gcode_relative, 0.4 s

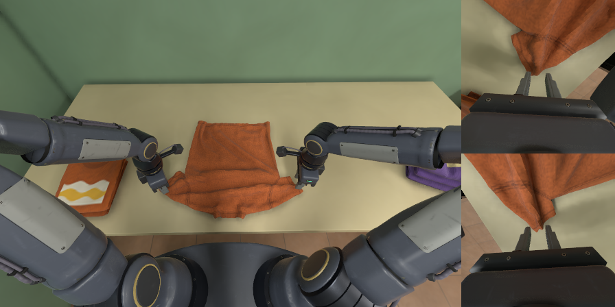R 371 -231 62, 0 -1 -100, 99 -15 0, 30. L 355 225 61, 0 0 -100, -89 -47 0, 30. Base. Head 0 54. Camera 45 0 680, 58 0 -81, 0 -100 0

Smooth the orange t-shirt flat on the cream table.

T1 G91 G1 X5.9 Y-1.4 Z31.8 A0.0 B0.0 C-2.0 S29.9
T2 G91 G1 X6.3 Y1.7 Z32.0 A0.0 B0.0 C-4.8 S29.5
